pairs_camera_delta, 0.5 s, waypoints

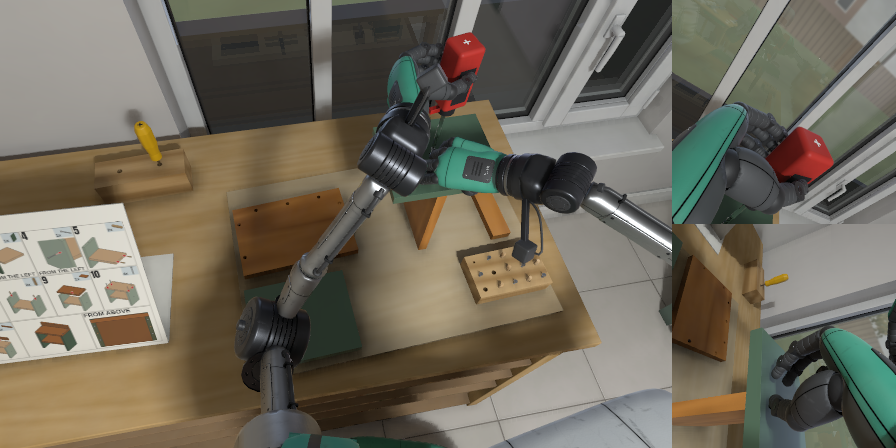R 171 -78 777, -15 -7 99, -96 -24 -17, 16, tips 14 32 124, 24 62 125, 6 62 125, -10 40 66, -21 39 59. L 168 -221 655, 80 -34 49, 55 75 -38, 38, tips 19 -20 125, 22 -72 126, 4 -73 125, -14 -74 122, -27 -69 109. Base. Camera 880, 1 -50 -87

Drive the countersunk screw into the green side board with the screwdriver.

R: position x=+0 y=+3 z=+8 rotation rx=-0.8 ry=+0.0 rz=+0.1 grip=+8 thumb thumb_x=+8 thumb_y=-8 thumb_z=+2 middle middle_x=+0 middle_y=+0 middle_z=+1 ring ring_x=+0 ring_y=+0 ring_z=+0 little little_x=+0 little_y=+0 little_z=+0 | L: position x=+0 y=+1 z=+4 rotation rx=-0.4 ry=+0.2 rz=-0.1 grip=-15 thumb thumb_x=-1 thumb_y=-16 thumb_z=-3 index index_x=-1 index_y=+9 index_z=-2 middle middle_x=+0 middle_y=+3 middle_z=+0 ring ring_x=+0 ring_y=+2 ring_z=+0 little little_x=+0 little_y=+0 little_z=+0 | base forward=+0 left=+0 turn_left=+0.0
